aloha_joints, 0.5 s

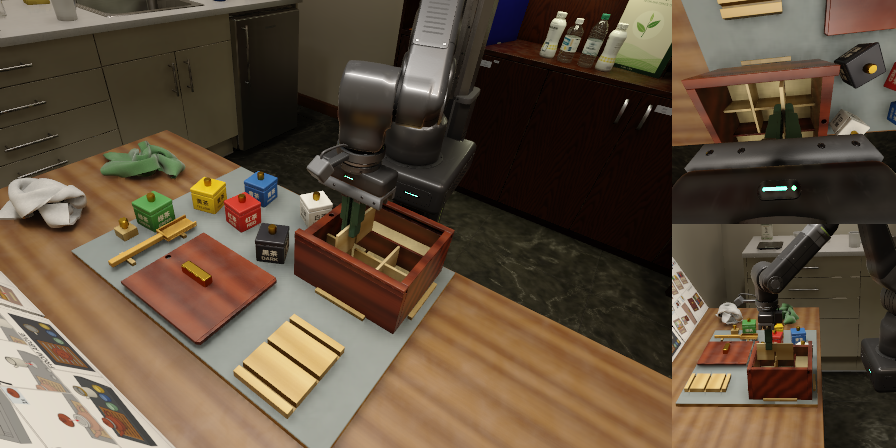R joints -16 34 98 0 48 22, 496 58 130, 0 0 -100, -10 -100 0, 4. Torso joints 486. Base. Camera 974 274 539, -70 -36 -61, -51 86 8
[-0.282, 0.594, 1.706, -0.002, 0.843, 0.381, 0.04, 0.486, 0.000, 0.000, 0.000]

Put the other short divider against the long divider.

[-0.282, 0.675, 1.731, -0.002, 0.737, 0.382, 0.00, 0.486, 0.000, 0.000, 0.000]
